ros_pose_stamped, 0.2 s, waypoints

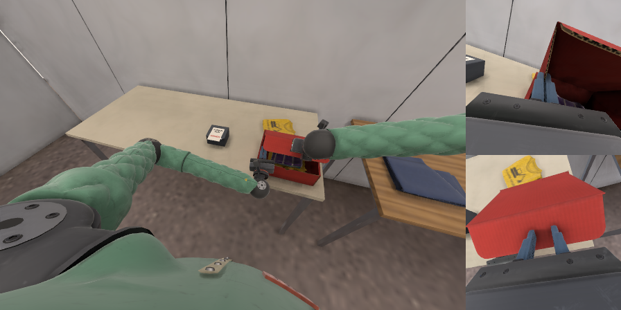R 642 -121 241, 64 0 -77, 0 -100 0, 32. L 689 32 150, 98 10 16, 8 -99 11, 2. Base. Head 17 49. Camera 138 22 717, 62 20 -76, 29 -96 0
right_pose: {position: {x: 0.6416, y: -0.1210, z: 0.2407}, orientation: {x: -0.940, y: -0.001, z: -0.341, w: 0.001}}
right_gripper: {position: 0.0317}
left_pose: {position: {x: 0.6891, y: 0.0322, z: 0.1499}, orientation: {x: 0.646, y: 0.068, z: 0.760, w: 0.005}}
left_gripper: {position: 0.0019}
base: {forward: 0.0000, left: 0.0000, turn_left: 0.000}
head: {pan: 0.299, tilt: 0.849}

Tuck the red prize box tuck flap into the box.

right_pose: {position: {x: 0.6464, y: -0.1215, z: 0.2299}, orientation: {x: -0.930, y: -0.001, z: -0.366, w: 0.001}}
left_pose: {position: {x: 0.6889, y: 0.0323, z: 0.1507}, orientation: {x: 0.652, y: 0.070, z: 0.755, w: 0.007}}
left_gripper: {position: 0.0000}
head: {pan: 0.297, tilt: 0.849}
